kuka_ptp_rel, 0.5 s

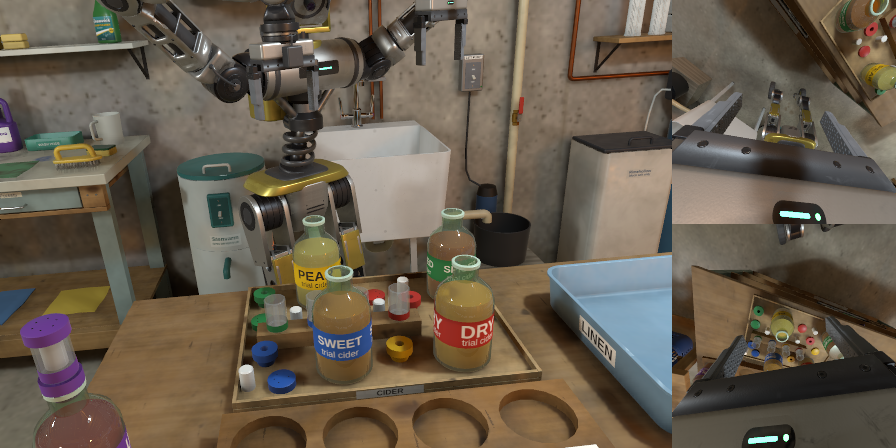R joints -16 132 38 120 -48 82 -133, 329 -235 364, 0 0 -100, 0 100 0, 110. L joints 136 34 -104 98 -52 98 -118, 383 129 426, 0 0 -100, 0 -100 0, 110. Torso joints 469. Base. Camera 1168 -752 529, -74 55 -38, 61 79 -5

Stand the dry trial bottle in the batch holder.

R: PTP_REL {A1 0.17, A2 -0.22, A3 -0.09, A4 0.12, A5 -0.07, A6 0.07, A7 -0.02}
L: PTP_REL {A1 0.06, A2 -0.27, A3 0.09, A4 -0.13, A5 0.10, A6 0.03, A7 0.15}
SET_base({forward 25.1, left 1.9, turn_left 9.11})
